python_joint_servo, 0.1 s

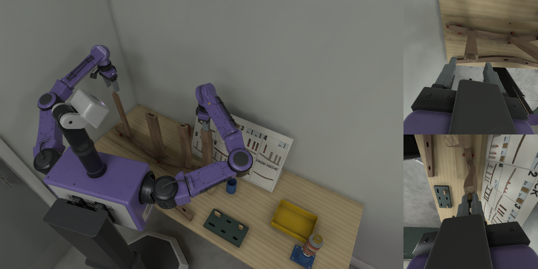R joints 98 58 99 100 48 134 88, 495 -275 426, -3 0 -100, 100 -7 -3, 9. L joints 104 36 91 58 -37 -131 47, 624 296 458, 0 0 -100, -39 -92 0, 58. Torso joints 823. Base. Camera -341 -524 1381, 62 20 -76, 28 -96 -3
right.servo_j([1.703, 1.010, 1.732, 1.749, 0.843, 2.343, 1.533])
right.gripper.move(0.009)
left.servo_j([1.820, 0.629, 1.596, 1.009, -0.652, -2.294, 0.825])
left.gripper.move(0.058)
torso.move(0.823)
base.move(0.000, 0.000, 0.000)

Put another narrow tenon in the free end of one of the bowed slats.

right.servo_j([1.686, 1.017, 1.736, 1.759, 0.845, 2.326, 1.545])
right.gripper.move(0.000)
